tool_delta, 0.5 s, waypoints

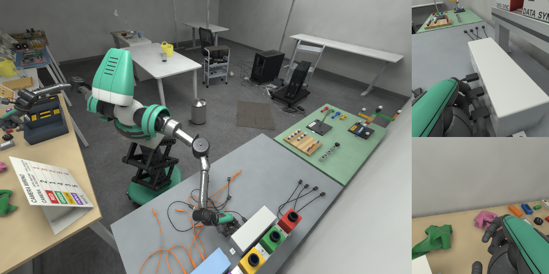R -1034 640 708, 2 87 -50, -100 0 -5, 21, tips 17 22 106, 17 72 107, 7 44 75, -10 40 66, -22 39 60. L 150 926 309, 33 87 -37, -77 2 -64, 5, tips 17 -33 106, 18 -61 108, 6 -45 63, -10 -43 56, -22 -42 51. Base. Camera 1748, 2 68 74, 100 -2 0

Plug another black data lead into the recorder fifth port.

R502499501500500500501t500500500i500500500m500500500r500501499l500500500 L511501506500501500495t504480488i505521486m500500500r500500500l500500500 B500500500
